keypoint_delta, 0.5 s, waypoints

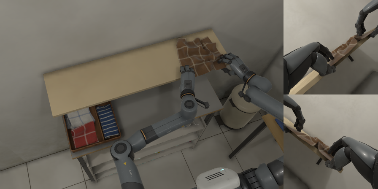R 438 1165 814, -45 68 58, -41 -73 54, 26, tips 17 26 123, 25 68 125, 6 69 124, -15 68 121. L 255 1167 751, 0 70 72, -1 72 -70, 24, tips 17 -27 123, 25 -66 124, 6 -69 124, -14 -68 121. Base. Camera 1501, 2 88 48, 100 -3 0

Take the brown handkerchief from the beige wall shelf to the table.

R500493501502500497506512491t500505500i500494500m500494500r500494500 L500493501500499499500513489t500498501i500503500m500505500r500505500 B500500500
